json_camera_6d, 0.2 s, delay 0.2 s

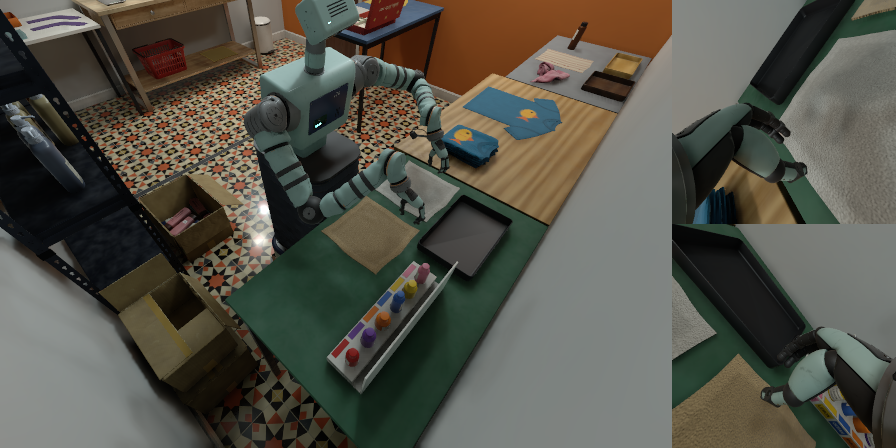R 245 -26 1002, -3 66 75, 79 48 -39, 40, tips 13 13 105, 18 65 105, 3 66 105. L 401 -227 1221, -1 64 77, -58 -63 52, 39, tips 13 -14 104, 18 -65 105, 4 -65 105. Base. Camera 848, 1 -64 -77
{"right": {"position": [0.245, -0.026, 1.002], "rotation": [0.612, -0.585, 0.532, 0.790, 0.475, -0.387], "gripper": 0.040, "thumb": [0.013, 0.013, 0.105], "index": [0.018, 0.065, 0.105], "middle": [0.003, 0.066, 0.105]}, "left": {"position": [0.401, -0.227, 1.221], "rotation": [-0.816, 0.443, -0.371, -0.578, -0.632, 0.516], "gripper": 0.039, "thumb": [0.013, -0.014, 0.104], "index": [0.018, -0.065, 0.105], "middle": [0.004, -0.065, 0.105]}, "base": [0.000, 0.000, 0.000]}

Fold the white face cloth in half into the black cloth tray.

{"right": {"position": [0.256, -0.085, 1.082], "rotation": [0.586, -0.614, 0.529, 0.810, 0.453, -0.372], "gripper": 0.040, "thumb": [0.013, 0.013, 0.105], "index": [0.018, 0.065, 0.105], "middle": [0.004, 0.066, 0.105]}, "left": {"position": [0.401, -0.227, 1.221], "rotation": [-0.816, 0.443, -0.371, -0.578, -0.632, 0.517], "gripper": 0.039, "thumb": [0.013, -0.013, 0.104], "index": [0.018, -0.065, 0.105], "middle": [0.004, -0.065, 0.105]}, "base": [0.000, 0.000, 0.000]}
